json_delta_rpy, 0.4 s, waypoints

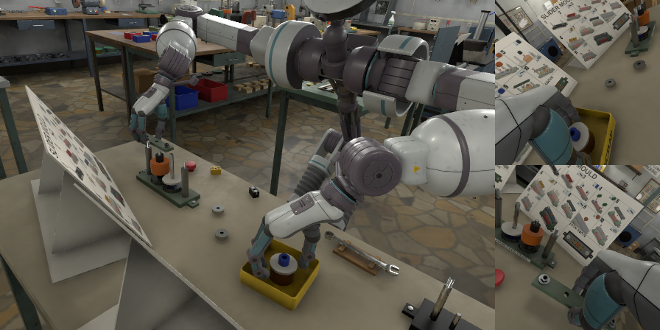R 601 -350 62, 0 0 -100, 100 0 0, 24, tips 21 35 153, 30 79 155, 6 80 155. L 718 275 42, 0 0 -100, -81 59 0, 61, tips 21 -17 153, 30 -98 155, 6 -99 155. Base. Camera 1152 532 514, -67 -57 -47, -67 74 7

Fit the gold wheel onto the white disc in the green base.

{"right": {"position": {"x": -0.4, "y": 0.1, "z": 1.7}, "grip": 0.08, "thumb": {"thumb_x": 2.2, "thumb_y": 22.3, "thumb_z": -7.0}, "index": {"index_x": -0.7, "index_y": -14.5, "index_z": -4.4}, "middle": {"middle_x": 0.4, "middle_y": -8.6, "middle_z": -3.1}}, "left": {"position": {"x": 0.2, "y": 2.6, "z": 70.5}, "rotation": {"roll": 0.0, "pitch": -0.1, "yaw": 0.5}, "thumb": {"thumb_x": 0.1, "thumb_y": 0.6, "thumb_z": 0.0}, "index": {"index_x": -0.1, "index_y": 0.2, "index_z": 0.0}, "middle": {"middle_x": 0.0, "middle_y": 1.0, "middle_z": 0.0}}, "base": {"forward": -0.1, "left": 0.0, "turn_left": 0.0}}
